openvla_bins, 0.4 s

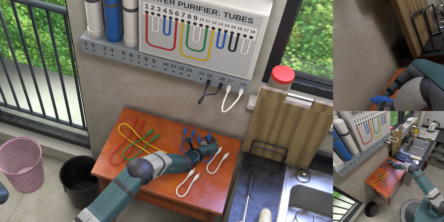R 197 126 1984, 4 -46 89, 99 10 0, 2, tips 15 35 125, 16 59 126, 7 45 63. Base. Camera 1649, 4 -63 -78

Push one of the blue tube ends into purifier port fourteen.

119 119 92 124 146 106 0 128 128 128 128 128 128 128 128 128 128 128 128
